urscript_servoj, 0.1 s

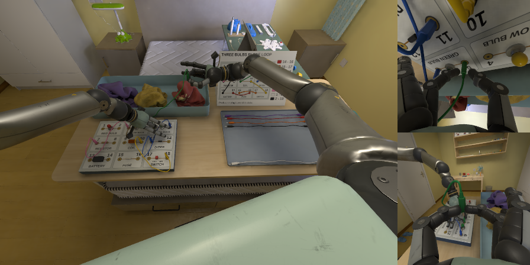R joints 66 42 -69 56 -42 68 130, 677 -158 286, 7 100 1, 100 -7 -1, 5, tips 0 -13 129, 23 82 143, 0 9 130, -23 83 143. L joints 85 26 -108 78 -40 0 4, 669 46 68, 28 -39 -88, 76 65 -5, 14, tips 0 17 144, 23 -97 134, 0 -15 146, -23 -97 134. Torso joints 769. Base. Head -19 54. Camera 127 -25 685, 55 -19 -81, -32 -95 0
servoj([1.1505, 0.7305, -1.1972, 0.9859, -0.7355, 1.1896, 2.2623]) # right
rq_move(246) # right
set_thumb([0.000, -0.013, 0.129]) # right
set_index([0.023, 0.082, 0.143]) # right
set_middle([0.000, 0.009, 0.130]) # right
set_ring([-0.023, 0.083, 0.143]) # right
servoj([1.4808, 0.4456, -1.8917, 1.3592, -0.6992, 0.0012, 0.0778]) # left
rq_move(226) # left
set_thumb([0.000, 0.017, 0.144]) # left
set_index([0.023, -0.097, 0.134]) # left
set_middle([0.000, -0.015, 0.146]) # left
set_ring([-0.023, -0.097, 0.134]) # left
set_torso([0.769])
set_base([0.000, 0.000, 0.0000])
set_head([-0.3229, 0.9443])

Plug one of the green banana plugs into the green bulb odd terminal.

servoj([1.1173, 0.7521, -1.1522, 1.0462, -0.7397, 1.1505, 2.2692]) # right
rq_move(255) # right
set_thumb([0.000, -0.010, 0.127]) # right
set_index([0.023, 0.083, 0.143]) # right
set_middle([0.000, 0.003, 0.126]) # right
set_ring([-0.023, 0.082, 0.143]) # right
servoj([1.5505, 0.5056, -1.8989, 1.4679, -0.7294, -0.0001, 0.1244]) # left
rq_move(201) # left
set_thumb([0.000, 0.022, 0.145]) # left
set_index([0.023, -0.102, 0.130]) # left
set_middle([0.000, -0.021, 0.147]) # left
set_ring([-0.023, -0.103, 0.129]) # left
set_base([0.000, 0.000, 0.0004])
set_head([-0.3213, 0.9442])
